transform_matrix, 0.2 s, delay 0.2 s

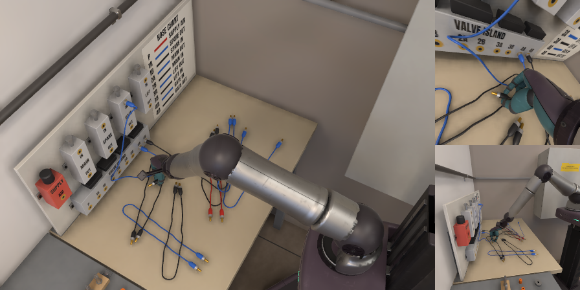R 653 -200 14, 13 11 -99, 64 -77 -1, 3, tips 13 33 124, 16 58 125, 7 45 63, -10 43 56, -22 42 51. Base. Camera 245 507 1280, 16 -57 -80, -96 -27 0
matrix: 0.761 0.636 0.127 0.653 0.626 -0.772 0.113 -0.200 0.170 -0.006 -0.985 0.014; gripper: 0.003; thumb: 0.013 0.033 0.124; index: 0.016 0.058 0.125; middle: 0.007 0.045 0.063; ring: -0.010 0.043 0.056; little: -0.022 0.042 0.051
base: 0.000 0.000 0.000

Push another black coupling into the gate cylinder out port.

matrix: 0.761 0.635 0.132 0.653 0.625 -0.772 0.111 -0.200 0.172 -0.002 -0.985 0.008; gripper: 0.000; thumb: 0.016 0.042 0.122; index: 0.017 0.052 0.123; middle: 0.007 0.045 0.062; ring: -0.010 0.042 0.056; little: -0.021 0.041 0.052
